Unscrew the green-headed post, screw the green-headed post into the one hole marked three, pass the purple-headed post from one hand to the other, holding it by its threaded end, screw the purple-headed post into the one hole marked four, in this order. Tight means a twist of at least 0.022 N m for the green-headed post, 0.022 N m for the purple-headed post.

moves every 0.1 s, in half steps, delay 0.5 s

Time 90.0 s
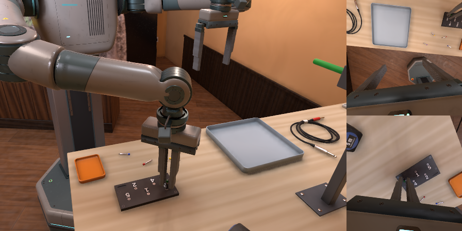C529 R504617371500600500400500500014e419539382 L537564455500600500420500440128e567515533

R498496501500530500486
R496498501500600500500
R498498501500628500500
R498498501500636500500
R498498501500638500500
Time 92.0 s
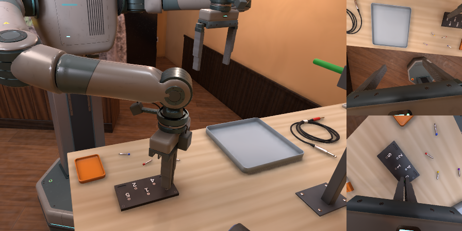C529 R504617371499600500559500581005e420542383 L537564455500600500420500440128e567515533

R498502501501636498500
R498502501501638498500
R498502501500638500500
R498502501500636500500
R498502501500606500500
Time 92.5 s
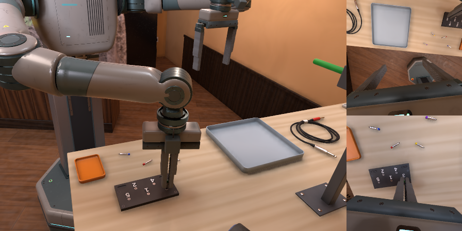C529 R504617371500600500599500489005e419544383 L537564455500600500420500440128e567515533

R498502501500562500500
hold
hold
hold
R498498501500500500500
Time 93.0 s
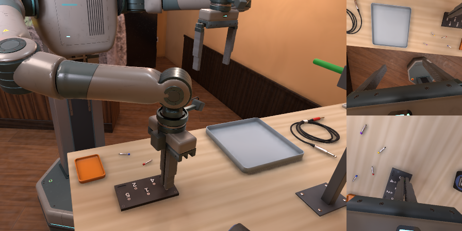C529 R504617371500600500542500409005e419547384 L537564455500600500420500440128e567515533

hold
hold
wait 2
R498500501501452498510e504490499
R498500501501404498509
R498500501500372500500
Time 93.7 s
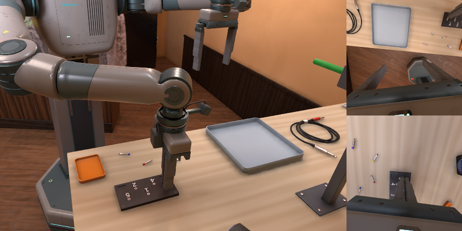C529 R504617371500600500532500405005e419547384 L537564455500600500420500440128e567515533

R498496501500364500500
R498496501500364500500
R496496501500364500500
R496496499500364500500
R496496499501364498500
R498498501501364498500
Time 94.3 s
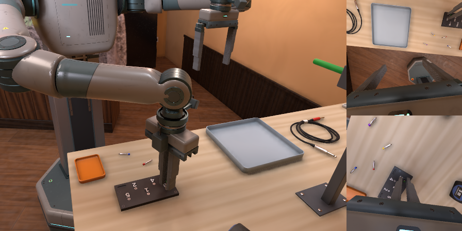C529 R504617371500600500584500446014e419545383 L537564455500600500420500440128e567515533

R498498501500364500500
R498498501500362500500
R498498501500362500500
R498496501500364500500
R496496499500364500500
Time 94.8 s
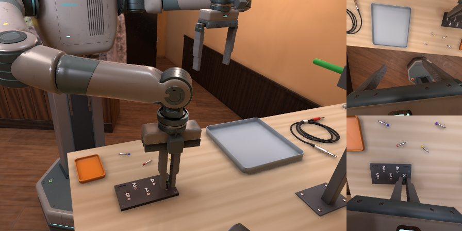C529 R504617371500600500589500547014e419542383 L537564455500600500420500440128e567515533

R496498499500364500500
R496498499500364500500
R498498501502364501500
R498498501502364501500
R498498501502362501500
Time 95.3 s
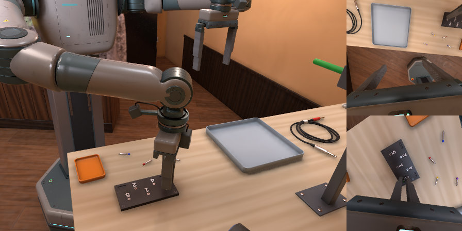C529 R504617371499600500502500600014e420540382 L537564455500600500420500440128e567515533

R498498501501362498500
R498498501501364498500
R496498501500364500500
R498496501500364500500
R498496501500364500500
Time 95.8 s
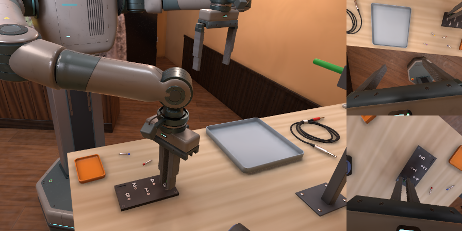C529 R504617371499600500414500551014e420539382 L537564455500600500420500440128e567515533

R498498501500370500500
R496498499500440500500
R496498499500530500486
R498498501500600500500
R498498501500628500500
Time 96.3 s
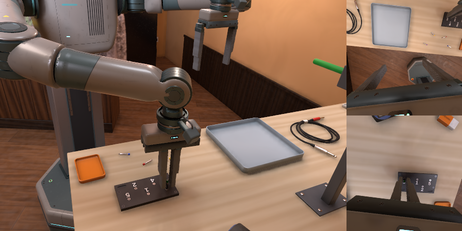C529 R504617371500600500419500441014e420538382 L537564455500600500420500440128e567515533

R498498501500636500500
R498498501500638500500
R498500501500638500500
R498500501500636500500
R498502501500636500500
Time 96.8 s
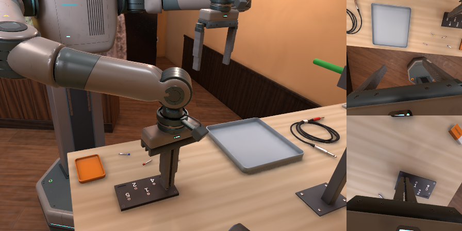C529 R504617371500600500406500466005e420538382 L537564455500600500420500440128e567515533

R498502501500636500500
R498502501500636500500
R498502501500636500500
R498502501500636500500
R498502501500638500500
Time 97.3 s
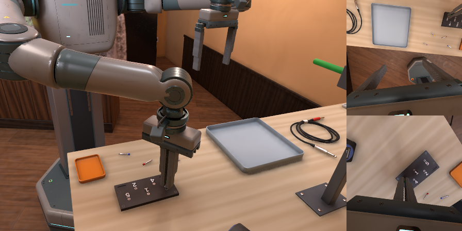C529 R504617371500600500424500565005e420539382 L537564455500600500420500440128e567515533

R498502501498638499500
R498502501500636500500
R498502501500636500500
R498502501500636500500
R498502501500636500500
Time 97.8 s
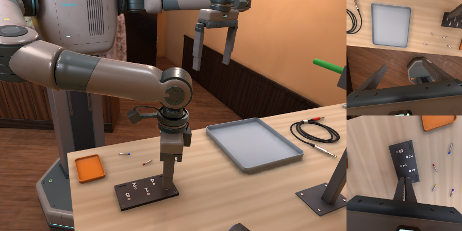C529 R504617371499600500520500598005e420540382 L537564455500600500420500440128e567515533

R498502501500636500500
R498502501500636500500e502520507
R498502501500638500500
R498502501500638500500
R498502501500636500500
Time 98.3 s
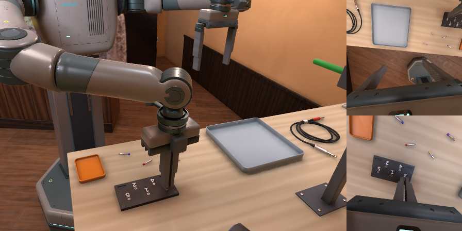C529 R504617371500600500595500530005e420541383 L537564455500600500420500440128e567515533

R498502501500636500500
R498502501500606500500
R498502501501562498500
hold
hold
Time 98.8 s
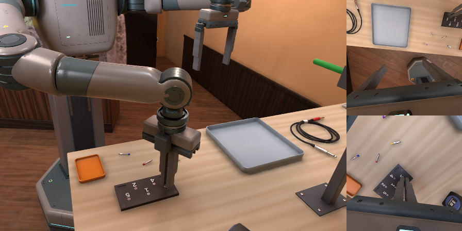C529 R504617371500600500573500432005e419544383 L537564455500600500420500440128e567515533

R498502501500500500500
R498502501500498500510
R498502501500470500509
R498502501500424500500
R498498501500386500500
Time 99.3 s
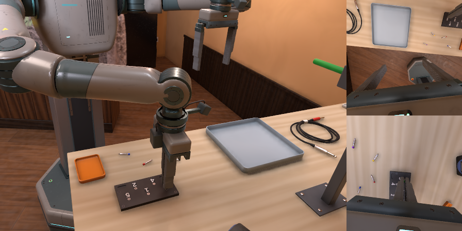C529 R504617371500600500533500405005e419546383 L537564455500600500420500440128e567515532

R498496501501368498500
R498496501501364498500
R496496501500364500500
R496496499500364500500
R498496501500364500500
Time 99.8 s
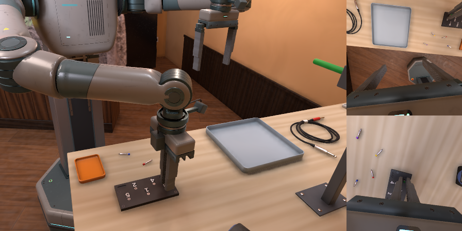C529 R504617371500600500565500424014e419545383 L537564455500600500420500440128e567515533

R498498501501364498500
R498496501501364498500
R496498499500364500500
R496496501500362500500
R498498501500362500500
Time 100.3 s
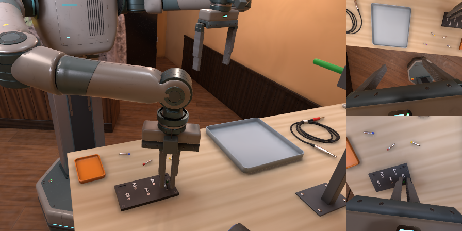C529 R504617371499600500596500529014e420542383 L537564455500600500420500440128e567515533

R498496501500364500500
R498498499500364500500
R498498499501364498500
R498498501501364498500
R496498501500364500500
